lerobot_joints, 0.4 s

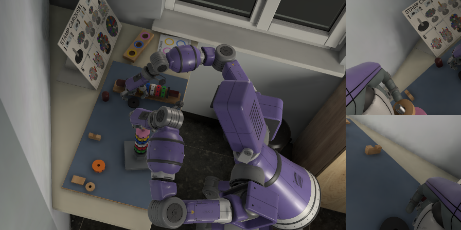R joints 122 63 -81 95 90 -57 9, 604 -249 40, -6 13 -99, 91 41 0, 37, tips 15 11 113, 15 83 115, 6 44 74, -10 40 66. L joints 151 30 -75 104 87 -88 63, 512 1 258, -3 -10 -99, -96 26 0, 18, tips 17 -23 107, 17 -69 108, 6 -44 63, -11 -43 56. Torso joints 243. Base. Camera 390 740 1539, 2 -54 -84, -97 -21 12
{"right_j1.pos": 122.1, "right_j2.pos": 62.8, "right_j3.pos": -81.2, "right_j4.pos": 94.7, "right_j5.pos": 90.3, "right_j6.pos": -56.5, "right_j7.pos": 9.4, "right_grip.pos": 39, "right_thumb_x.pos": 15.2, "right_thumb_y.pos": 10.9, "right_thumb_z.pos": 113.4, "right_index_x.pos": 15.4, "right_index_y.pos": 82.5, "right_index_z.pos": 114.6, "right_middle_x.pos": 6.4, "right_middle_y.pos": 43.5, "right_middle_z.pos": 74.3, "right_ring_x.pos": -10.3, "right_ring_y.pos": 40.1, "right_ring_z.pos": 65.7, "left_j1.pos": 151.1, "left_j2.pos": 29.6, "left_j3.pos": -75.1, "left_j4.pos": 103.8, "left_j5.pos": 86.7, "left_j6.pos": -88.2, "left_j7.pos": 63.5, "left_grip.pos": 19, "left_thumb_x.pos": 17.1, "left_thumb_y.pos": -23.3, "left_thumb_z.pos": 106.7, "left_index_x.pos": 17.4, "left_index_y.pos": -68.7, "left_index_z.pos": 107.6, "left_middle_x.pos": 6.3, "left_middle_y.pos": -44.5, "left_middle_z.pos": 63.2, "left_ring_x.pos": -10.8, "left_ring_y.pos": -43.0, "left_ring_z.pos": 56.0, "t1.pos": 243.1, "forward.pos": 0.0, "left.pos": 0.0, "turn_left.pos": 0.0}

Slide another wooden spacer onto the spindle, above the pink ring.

{"right_j1.pos": 122.1, "right_j2.pos": 62.8, "right_j3.pos": -81.2, "right_j4.pos": 94.7, "right_j5.pos": 90.3, "right_j6.pos": -56.5, "right_j7.pos": 9.4, "right_grip.pos": 39, "right_thumb_x.pos": 15.5, "right_thumb_y.pos": 10.7, "right_thumb_z.pos": 113.3, "right_index_x.pos": 15.4, "right_index_y.pos": 82.7, "right_index_z.pos": 115.2, "right_middle_x.pos": 6.4, "right_middle_y.pos": 43.5, "right_middle_z.pos": 74.4, "right_ring_x.pos": -10.3, "right_ring_y.pos": 40.1, "right_ring_z.pos": 65.8, "left_j1.pos": 147.1, "left_j2.pos": 32.0, "left_j3.pos": -75.6, "left_j4.pos": 108.5, "left_j5.pos": 83.8, "left_j6.pos": -85.0, "left_j7.pos": 66.3, "left_grip.pos": 3, "left_thumb_x.pos": 17.6, "left_thumb_y.pos": -31.6, "left_thumb_z.pos": 103.8, "left_index_x.pos": 19.0, "left_index_y.pos": -58.7, "left_index_z.pos": 103.6, "left_middle_x.pos": 6.3, "left_middle_y.pos": -44.1, "left_middle_z.pos": 63.2, "left_ring_x.pos": -10.3, "left_ring_y.pos": -42.6, "left_ring_z.pos": 55.9, "t1.pos": 243.1, "forward.pos": -0.2, "left.pos": 0.2, "turn_left.pos": 0.0}
